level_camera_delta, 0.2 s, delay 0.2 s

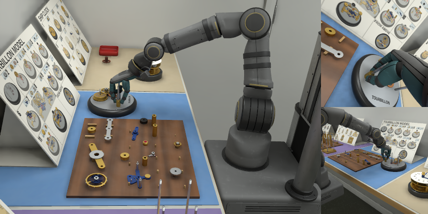R -105 576 1099, -3 100 -9, -98 -1 19, 3, tips 13 29 104, 13 51 105, 6 37 54. Base. Camera 1477, 3 47 88, 100 -6 0

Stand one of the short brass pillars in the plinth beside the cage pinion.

R500487500500500500506t500496500i500505500m500500500 B500500500
